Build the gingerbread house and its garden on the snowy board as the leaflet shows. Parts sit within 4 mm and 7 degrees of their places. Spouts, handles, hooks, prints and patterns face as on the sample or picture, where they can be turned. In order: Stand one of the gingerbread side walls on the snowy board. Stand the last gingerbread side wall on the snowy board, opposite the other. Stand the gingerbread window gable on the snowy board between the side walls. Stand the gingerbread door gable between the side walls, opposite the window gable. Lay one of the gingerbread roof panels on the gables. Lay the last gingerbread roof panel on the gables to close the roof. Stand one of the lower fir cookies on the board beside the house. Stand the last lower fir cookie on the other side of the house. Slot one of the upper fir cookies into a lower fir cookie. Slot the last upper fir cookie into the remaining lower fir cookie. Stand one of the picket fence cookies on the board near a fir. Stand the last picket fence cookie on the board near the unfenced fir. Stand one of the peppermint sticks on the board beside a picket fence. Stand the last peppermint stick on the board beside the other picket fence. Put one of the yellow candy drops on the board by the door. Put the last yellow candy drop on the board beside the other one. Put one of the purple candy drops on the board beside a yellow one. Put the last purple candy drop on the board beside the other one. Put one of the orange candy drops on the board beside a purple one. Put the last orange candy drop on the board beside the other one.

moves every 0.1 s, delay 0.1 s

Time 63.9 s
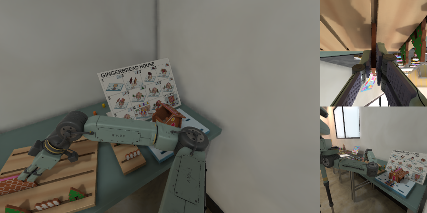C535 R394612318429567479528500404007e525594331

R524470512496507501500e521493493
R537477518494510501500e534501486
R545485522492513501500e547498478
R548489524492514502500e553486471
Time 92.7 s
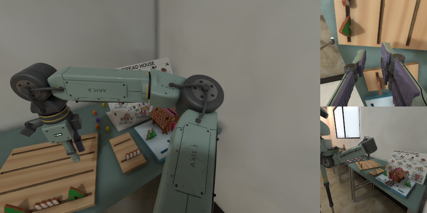C535 R431596324500600500466500594025e521546326

R456503466500502500500e450507511
R457504467500502501500
R458504466500502501500
R458505465500502501500e450503499
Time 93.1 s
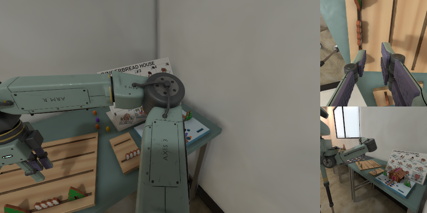C535 R412598309500600501469500595025e499547329

R462509469500502501500e453514501
R471513477e464514500
R481514485499501500500e477508499
R492513493
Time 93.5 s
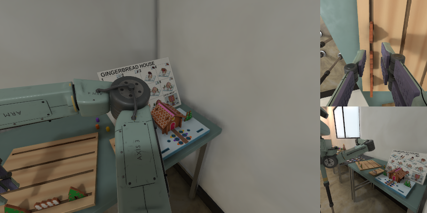C535 R396601296500600501471499596025e479550329

R498509499500500501500
hold
hold
hold
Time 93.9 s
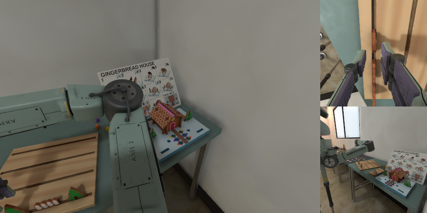C535 R394605295500600500472500596025e477552329

R500505500
R499511501499500500500
R499516501
R500518500
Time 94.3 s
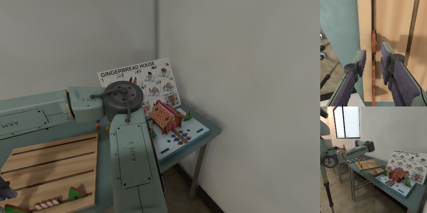C535 R393608295500600500472500596025e477553330

R500514500
R500508500
hold
R500501500
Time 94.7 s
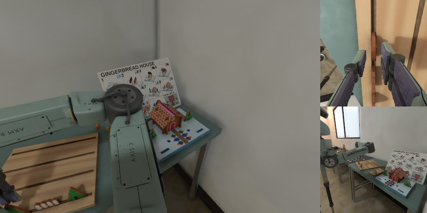C535 R394614295500600500472500596025e477555330

hold
hold
R500500500500500500475
hold
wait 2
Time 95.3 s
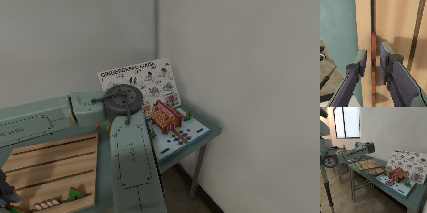C535 R393614295500600500472500596019e477556331

hold
hold
hold
hold
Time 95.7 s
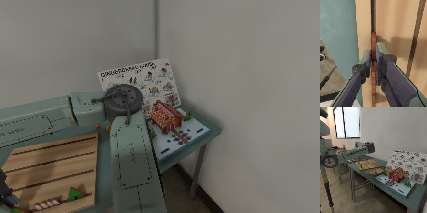C535 R393614295500600500472500596007e477556331

R500496500
R500489500
R502476502500502500500
R504463505500505500500
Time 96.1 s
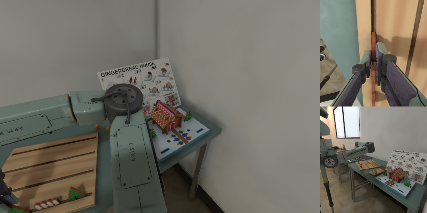C535 R393611295500600500472500596007e477555330

R512458513500509500500
R522464523500511499500
R531477531500512499500
R537488536500514500500
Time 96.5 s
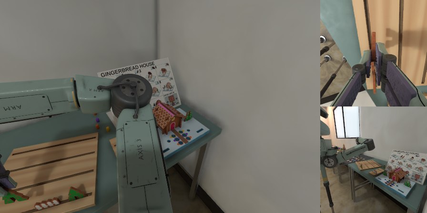C535 R399596301500600500483500599007e484547329

R540497537500516500500
R541501535500516499500
R542503534500516499500
R543503532500517499500
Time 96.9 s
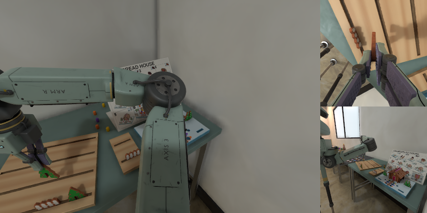C535 R416593316499600500506500600007e505547329

R543503532500518499500
R543503531501517499500e542508491
R544503531501517500500e540507488
R545502531500518500500e539504485
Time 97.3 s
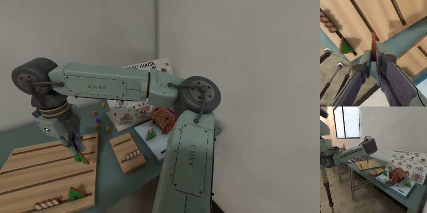C535 R435594330500600500531500595007e524549326

R545500532500518499500e536502484
R544498532500518499500e532502484
R543497532500517500500
R544495533500517500500
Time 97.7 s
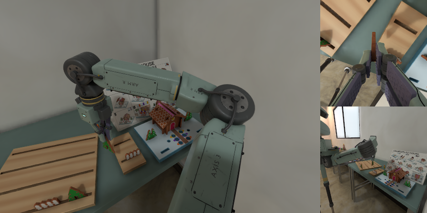C535 R454594343500600500555501583007e540551319

R543494532500515499500
R542493532501514499500
R542493533501513499500
R542493534501512500500
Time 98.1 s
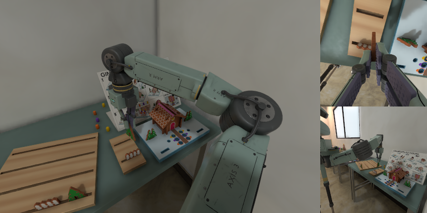C535 R473592357499600500573501568007e549551312

R537498531500510500500
R526505522500505499500
R515510513501502499500
R506511505
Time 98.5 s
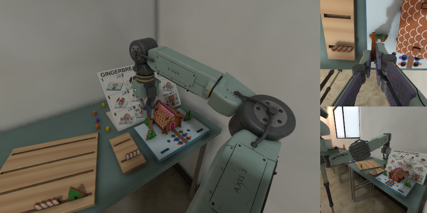C535 R489591370499600499582501557007e553552310

R501508501
R499504500
hold
hold
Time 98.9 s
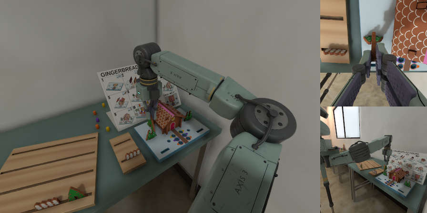C535 R490594371500600500583500556007e554553310

hold
R499503500
R499505500
R500506500499500501500
R500506500
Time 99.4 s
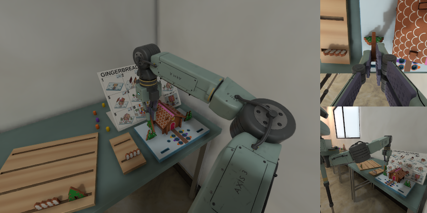C535 R490595371500600500583500556007e554554310

R500508500500500500500
R500510500
R500512500
R500512500
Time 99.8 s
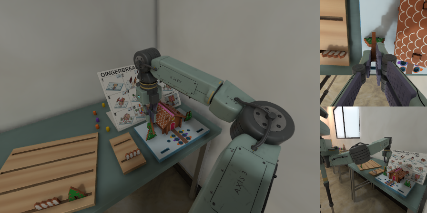C535 R490599371499600500582501557007e554556310

R500511500
R500509500
R500509500
R500510500
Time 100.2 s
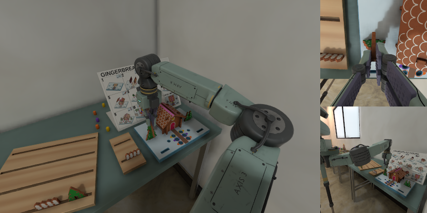C535 R490604371499600500583501556007e555558310

R500511500
R500511500
R500509500
R500507500
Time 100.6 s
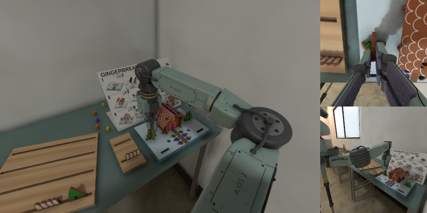C535 R490608371499600500583500556007e556560310

R500504500
hold
hold
R500500500500500500518
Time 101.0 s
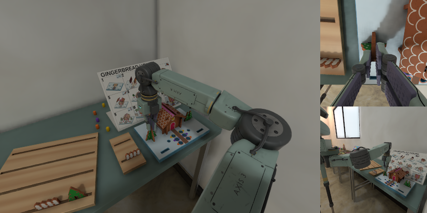C535 R490610371499600500583501556007e556561310

hold
hold
hold
hold
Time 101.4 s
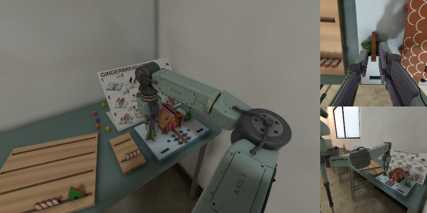C535 R490610371499600500583501556022e556561310

hold
R500496500
R500489500
R497479497500498500500
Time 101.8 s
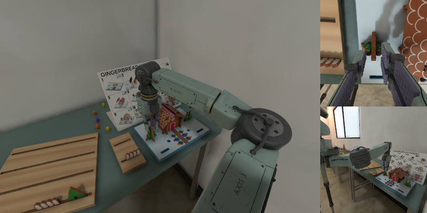C535 R490609371499600500583500556025e556561310

R493469491500494501500
R485468482500489502500
R475478471499485502500
R469488465499483503500e497501503
